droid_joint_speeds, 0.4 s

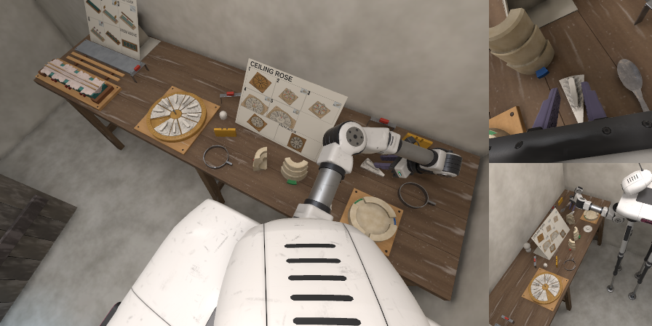R joints -10 102 114 85 98 102 -146, 781 -133 74, 17 63 -76, 96 -26 -1, 34. Torso joints 670. Base. Camera 166 48 965, 36 29 -89, 50 -86 -7

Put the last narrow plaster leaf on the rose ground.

[-0.03, -0.08, 0.07, -0.02, 0.07, -0.08, -0.02, 0.69, 0.000, 0.000, 0.000, 0.000]
